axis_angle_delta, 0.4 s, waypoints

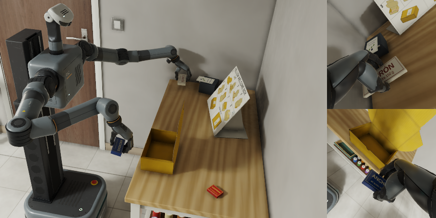R 444 -257 916, -29 -3 -96, 95 14 -29, 43, tips 17 12 123, 26 72 125, 6 71 124, -15 71 121. L 626 650 843, 0 -1 -100, -100 -6 0, 51, tips 17 -11 123, 26 -79 125, 6 -79 124, -15 -80 121. Base. Camera 798 -1410 1870, -12 84 -53, 98 17 6

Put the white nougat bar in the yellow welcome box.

right position: -0.1 -4.5 0.0; rotation: -0.01 -0.48 0.88 7.1; gripper: 2.8; thumb: 0.1 1.8 -0.2; index: -0.1 -1.0 -0.2; middle: 0.0 -0.7 -0.2; ring: 0.0 -0.1 0.0
left position: -0.1 -4.0 5.5; rotation: -0.14 0.41 -0.90 0.8; gripper: 3.6; thumb: 0.1 -1.6 -0.2; index: -0.1 0.9 -0.1; middle: 0.0 0.5 -0.1; ring: 0.0 0.1 0.0
base: 0.0 0.0 0.0
